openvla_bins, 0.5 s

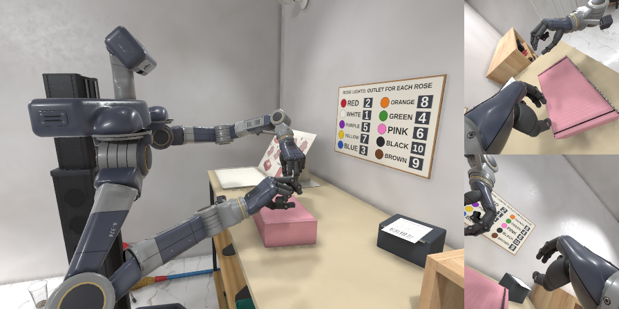R 167 117 639, 94 27 22, 31 -94 -14, 26, tips 15 27 124, 24 67 125, 6 67 125, -10 40 66, -22 39 59. L 205 88 859, 2 98 20, -19 -19 96, 31, tips 15 -24 125, 24 -70 125, 6 -70 125, -10 -40 66, -22 -39 60. Base. Camera 414, -2 -98 -21

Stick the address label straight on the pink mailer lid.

210 152 87 121 79 138 69 128 128 128 128 128 128 128 128 128 128 128 128 128 128 129 128 128 128 128 128 128 83 128 128 128 128 128 128 128 128 128 128 128 128 128 128 128 128 128 128
